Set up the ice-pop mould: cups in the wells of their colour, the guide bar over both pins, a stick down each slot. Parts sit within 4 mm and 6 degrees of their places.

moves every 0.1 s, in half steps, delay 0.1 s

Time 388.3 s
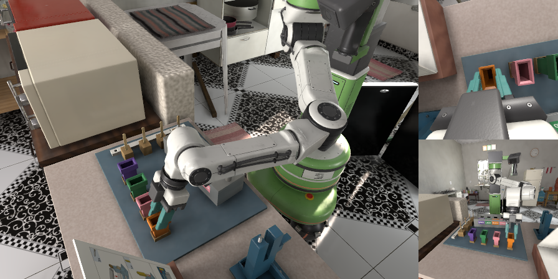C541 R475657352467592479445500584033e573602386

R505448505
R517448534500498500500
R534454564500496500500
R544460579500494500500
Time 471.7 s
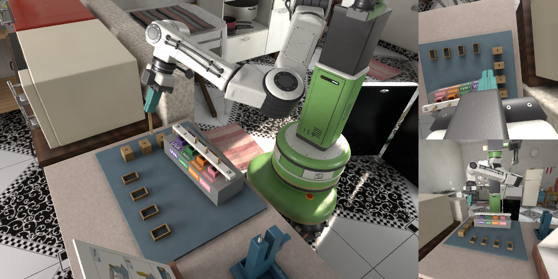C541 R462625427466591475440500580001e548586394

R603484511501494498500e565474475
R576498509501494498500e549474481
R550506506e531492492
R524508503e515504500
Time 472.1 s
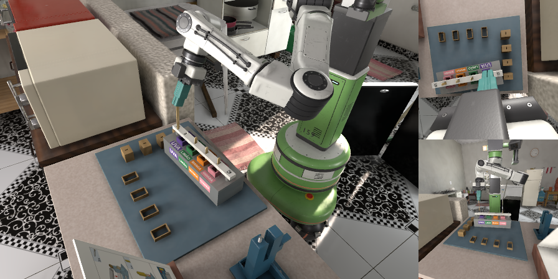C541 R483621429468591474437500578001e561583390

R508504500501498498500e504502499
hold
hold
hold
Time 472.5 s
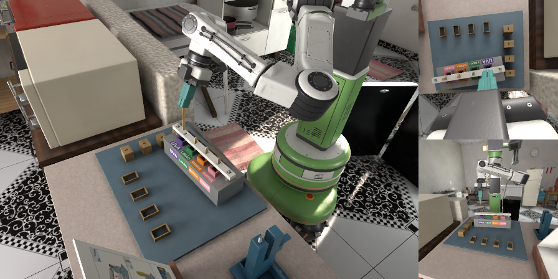C541 R486622430469591474436500577001e563583389

R505502495502500501500
R509506490
R509512492
R503514497
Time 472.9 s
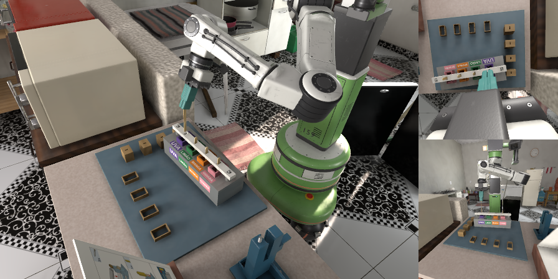C541 R487623428469591474436500577001e565584389

R500514500
R500516500
R500526500
R500536500
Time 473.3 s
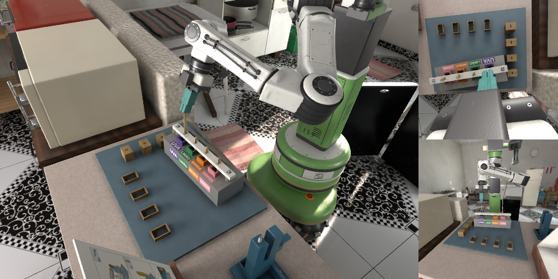C541 R487627428469591474436500577001e567586390

R500548500
R502556501e510522509
R502558501
R500554500500500500523
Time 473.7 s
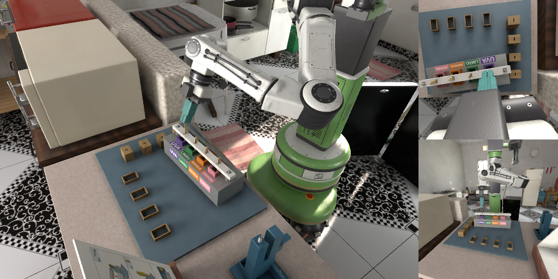C541 R487637428469591474436500577001e569591391

R500542500
R500526500
R500512500
hold
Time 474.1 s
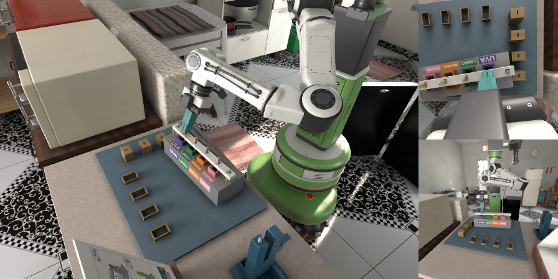C541 R487645428469592474436500577001e571595393

hold
hold
hold
hold
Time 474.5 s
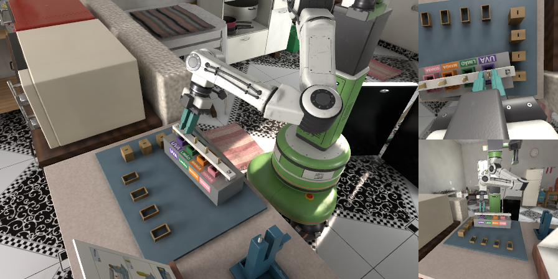C541 R487645428469592474436500577022e571596393

hold
R499490502
R501476502500500500540
R501452502500500500540
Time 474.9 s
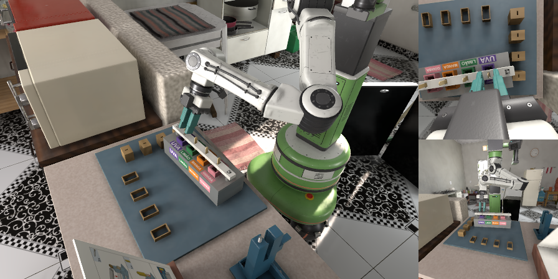C541 R487644428469592474436500577023e571595393

R501432502500500500540e485464485
R501416504500500500540e480454484
R505410505500500500540e479454486
R507414506500500500540e477444487
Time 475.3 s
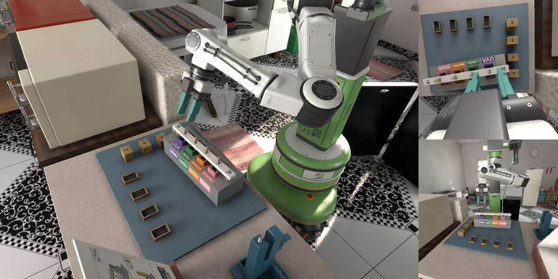C541 R487632429469591474436500577040e568589391

R505424505500500500540e480424482
R503444505500500500536e485434487
R501466504
R501486502
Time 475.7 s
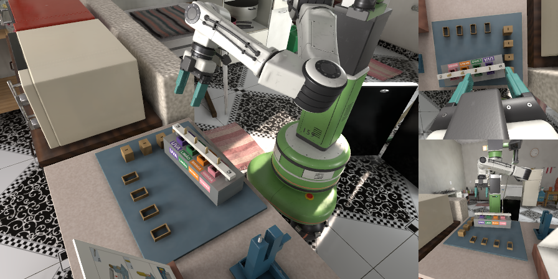C541 R488616430469591474436500577074e564576387

R500494500
hold
hold
hold
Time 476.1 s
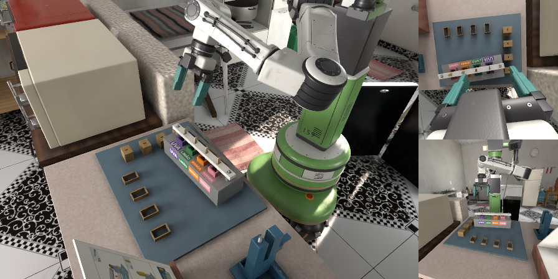C541 R488614430469591475436500577094e564574387

hold
hold
hold
hold
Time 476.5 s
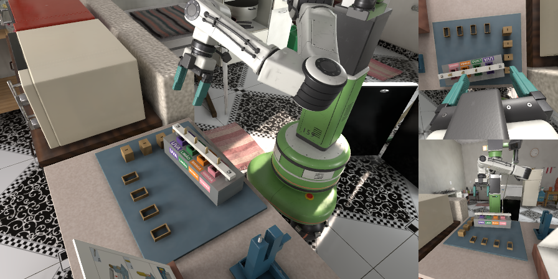C541 R488614430469591475436500577094e564574387

hold
hold
hold
hold
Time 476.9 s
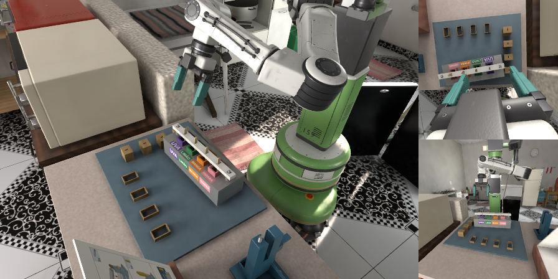C541 R488614430469591474436500577094e564574387

done
